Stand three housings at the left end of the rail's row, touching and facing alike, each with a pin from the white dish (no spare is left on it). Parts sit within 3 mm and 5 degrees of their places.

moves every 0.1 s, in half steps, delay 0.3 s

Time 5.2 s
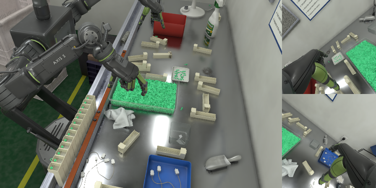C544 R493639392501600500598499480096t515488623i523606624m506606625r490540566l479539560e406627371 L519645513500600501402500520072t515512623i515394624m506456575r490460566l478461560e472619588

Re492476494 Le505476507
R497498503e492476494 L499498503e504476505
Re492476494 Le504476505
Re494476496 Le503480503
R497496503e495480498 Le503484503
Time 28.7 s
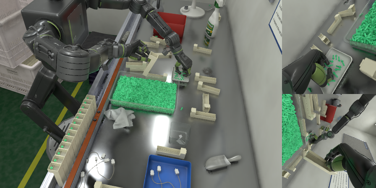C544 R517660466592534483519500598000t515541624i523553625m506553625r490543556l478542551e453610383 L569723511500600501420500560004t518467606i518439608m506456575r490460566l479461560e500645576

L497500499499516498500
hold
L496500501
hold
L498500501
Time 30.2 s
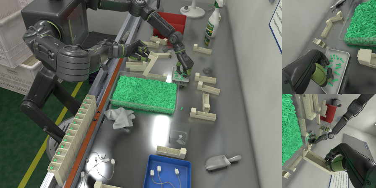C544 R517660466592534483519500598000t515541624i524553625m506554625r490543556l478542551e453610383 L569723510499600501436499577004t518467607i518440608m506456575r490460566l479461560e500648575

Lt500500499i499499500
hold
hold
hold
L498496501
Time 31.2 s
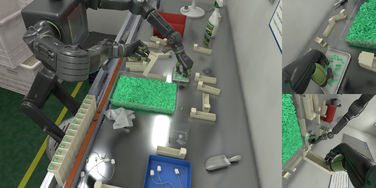C544 R517660466592534483519500598000t515541624i524553625m506554625r490543556l478542551e453610383 L569723511500600501430499572004t517467606i518439608m506456575r490460566l479461560e500646575

hold
hold
hold
L497496499502500499500
L497496499501502497500
L497496499501506497500
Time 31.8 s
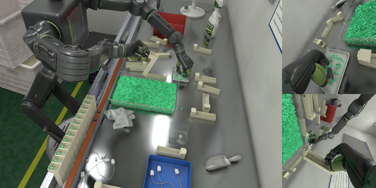C544 R517660466592534483519500598000t515541624i523553625m507554625r490543556l478542551e453610383 L569723511499600500435500576004t517467606i518439608m506456575r490460566l479461560e500648575

L498496501500510500500
L498498501
L497500499
hold
hold
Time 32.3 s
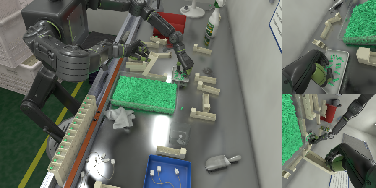C544 R517660466592534483519500598000t515541624i523553625m507554625r490543556l478542551e453610383 L569722510500600501439500579004t517467606i518439608m506456575r490460566l479461560e500648575

hold
L498480501
L501462502
L503446503
L504440505
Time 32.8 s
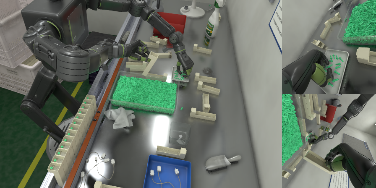C544 R517660466592534483519500598000t515541624i523553625m507554625r490543556l478542551e453610383 L569722510500600500439500580004t517467606i518439608m506456575r490460566l479461560e500648575

L506444504e505470502
L504458501
L501476502
hold
hold
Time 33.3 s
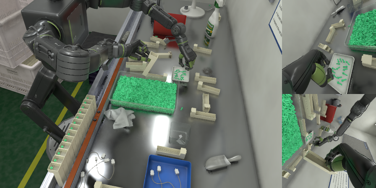C544 R517660466592534483519500598000t515541624i523553625m507554625r490543556l478542551e453610383 L571709511500600500439500580004t517467606i518439608m506456575r490460566l479461560e500642577

hold
L493520498500494500500
L486540496500488500500
L484544497500486500500
L489534498499488498500
L493518498
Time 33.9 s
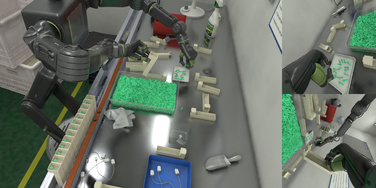C544 R517660466592534483519500598000t515541624i523553625m507554625r490543556l478542551e453610383 L571709511500600500438500578004t517467606i518439608m506456575r490460566l479461560e500641578

hold
hold
hold
L498502501
L498506501
L496508499
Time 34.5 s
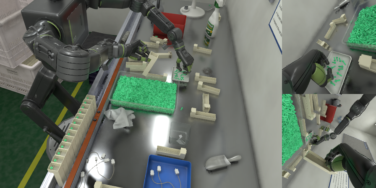C544 R517660466592534483519500598000t515541624i523553625m507554625r490543556l478542551e453610383 L568717511501600500432500573004t517467606i518439608m506456575r490460566l479461560e500643578

L497508499500502500500
L498508501
Rt503513495i499494497m499494497 L498508501500502500500
L496508501
L496508499
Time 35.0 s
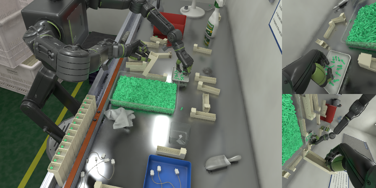C544 R517660466592534483519500598000t515541624i523553625m507554625r490543556l478542551e453610383 L568719510500600500433500574004t517467606i518439608m506456575r490460566l479461560e500644577

L498506501
L498504501
L498504501
L497504499
L497504499
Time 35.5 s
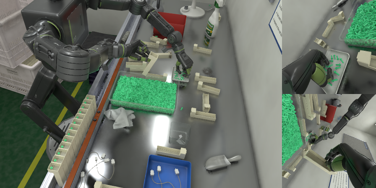C544 R517660466592534483519500598000t516541624i523554625m506554625r490543556l478542551e453610383 L568722511500600500433500574004t517467606i518439608m506456575r490460566l479461560e500646576

Rt502512496 L496498501
L496496501t500500501i500500501
hold
hold
hold
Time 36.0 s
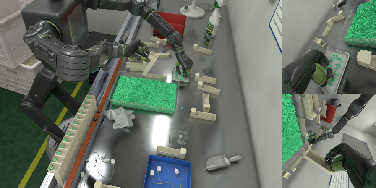C544 R517660466592534483519500598000t515541624i523554625m506554625r490543556l478542551e453610383 L568723510500600500433500574004t517467606i518439608m506456575r490460566l479461560e500647576

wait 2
L498496501501502502500
L500496500499506503500
L500496500498510501500
L498498501
L499498498
L497500499
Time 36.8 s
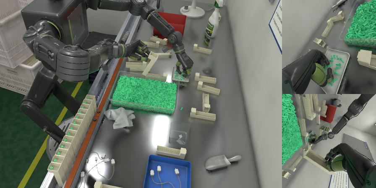C544 R517660466592534483519500598000t515541624i523554625m506554625r490543556l478542551e453610383 L569722510499600500435500576004t517467607i518439608m506456575r490460566l479461560e500648576

hold
hold
hold
Li500500499
hold
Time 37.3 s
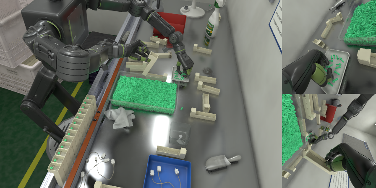C544 R517660466592534483519500598000t515541624i523554625m506554625r490543556l478542551e453610383 L569723510499600499437500578004t517467607i518440608m506456575r490460566l479461560e500649575

hold
Lt500495500i500504501
Li500504501
Rt501512495i499494498 L498500501i500505500
Li501505500
L496500501t500502499i500502499m500500499
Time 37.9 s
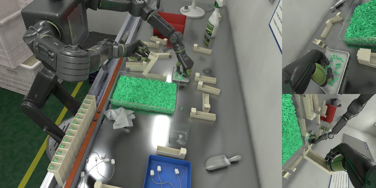C544 R517660466592534483519500598000t515541624i523554625m506554625r490543556l478542551e453610383 L569723510499600500437500578003t517466607i518440608m506456575r490460566l479461560e500649575

Lt500500498i500502498m500500497r500500497l500500498
Ll501500497
L498498501t501496498i501503499m500500497r500500497
Lm500500497r500500497l501499497
Li500502500m500500497r500500497
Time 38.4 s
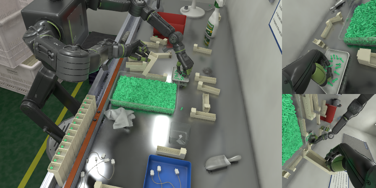C544 R517660466592534483519500598000t515541624i524554625m506554625r490543556l478542551e453610383 L569723510499600500437500578000t517464606i519445607m506456573r490460566l478461559e500649575

Lt500498499m500500497l500499498
Lm500500497r500499498l500499498
L498492501
L498486501
L498476501
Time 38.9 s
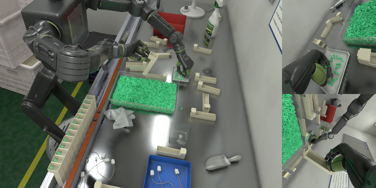C544 R517660466592534483519500598000t515541624i524554625m506554625r490543556l478542551e453610383 L569723511499600500437500577000t518463605i519445607m506456569r490460561l479460555e500649575

L498466501
L501452502
L505434502
L505430502
L503442501
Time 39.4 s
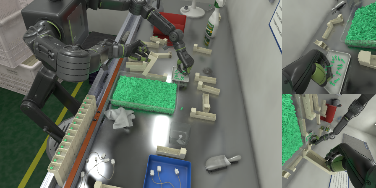C544 R517660466592534483519500598000t515541624i524554625m506554625r490543556l478542551e453610383 L569718511499600500437500578000t518463605i519445608m506456566r491459560l479459554e500646577

L501462502
L500480500
hold
hold
Lt501498500i501503499r499499499
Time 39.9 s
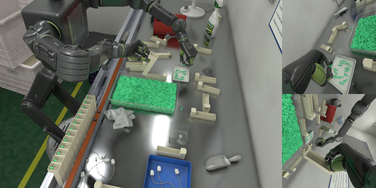C544 R517660466592534483519500598000t515541624i524554625m506554625r490543556l478542551e453610383 L570704511499600500437500577000t518463605i519445608m506456566r491459560l479459554e500640579

L494488502500504500500e500492500
L488468502500508500500e500480506
L471450508501518497500
L448444514501534497500
L433438520500546500500
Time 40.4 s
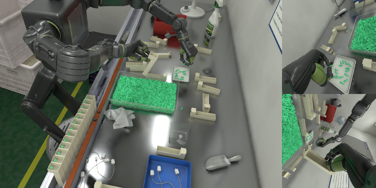C544 R517660466592534483519500598000t515541624i524554625m506554625r490543556l478542551e453610383 L570702511499600500438500579000t518463606i519445608m506456566r490458559l479459553e500639579

L427438522500552500500
L425436522500552500500
L424436520501552502500
L426440520501552502500e485480524
L432444518500548500500
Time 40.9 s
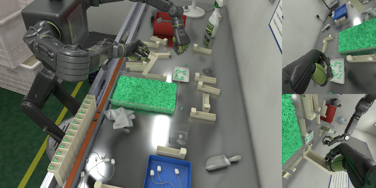C544 R517660466592534483519500598000t515541624i524554625m506554625r490543556l478542551e453610383 L557688515501600500466500594000t518463606i519445608m506456566r490458559l479459553e496634590

L444452516500540500500
L457464511501530502500
L472476506501518502500
L488490502
hold
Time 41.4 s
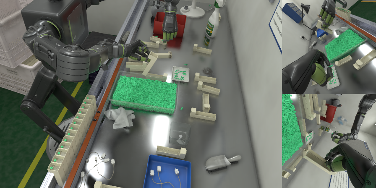C544 R517660466592534483519500598000t515541624i524554625m506554625r490543556l478542551e453610383 L538672521501600500513500599000t518463606i519445608m506456566r490458559l479459553e491629597

hold
hold
hold
B496496500
B488488500
B479480500
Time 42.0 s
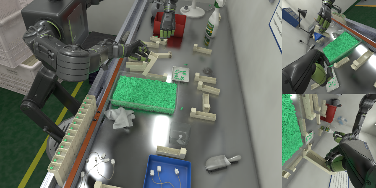C544 R517660466592534483519500598000t515541624i524554625m506554625r490543556l478542551e453610383 L536670522501600500518500598000t518463606i519445608m506456566r490458559l479459553e491629598

B471472500
B464466500
B459461500
B456457500
B455455500
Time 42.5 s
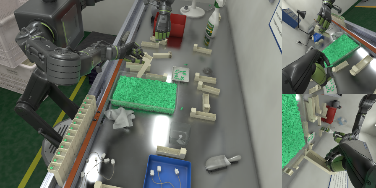C544 R508660461592534482519500598000t515541624i524554625m506554625r490543556l478542551e443610376 L527670516500600500518500598000t518463606i519445608m506456566r490458559l479459553e481628592

Rt501511496i498493497 B454456500
B455457500
B458460500
B463464500
B469470500
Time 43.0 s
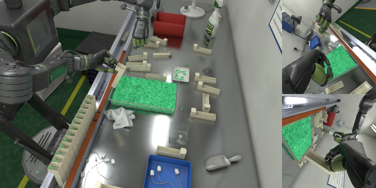C544 R482660443592534483519500598000t515541624i524554625m506554625r490543556l478542551e415610358 L501670499500600500518500598000t518463606i519445608m506456566r490458559l479459553e453629573

B476477500
B484485500
B492493500
hold
hold
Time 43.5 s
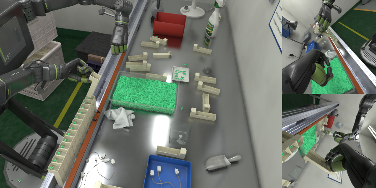C544 R458660427592534483519500598000t515541624i523554625m506553625r490543556l478542551e393610344 L476670482501600501518499598000t518463606i519445608m506456566r490458559l479459553e431629558

hold
hold
hold
R488504521497500486500 L493518486
R486512550494500472500 L494542477
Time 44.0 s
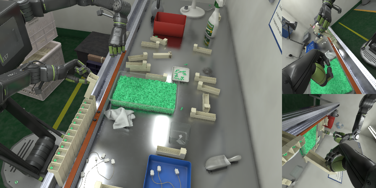C544 R456660426592534483519500598000t515541624i523554625m506553625r490543556l478542551e391610342 L474670481500600500518500598000t518463606i519445608m506456566r490458559l479459553e429629557

R482518574492500460500e592570580 L496562470
R478522586490500455500e597580601 L497566467500502500500
R477534572492500460500e576584594 L494554472
R482544545496500472500 L493536479
R487558517 L491518486
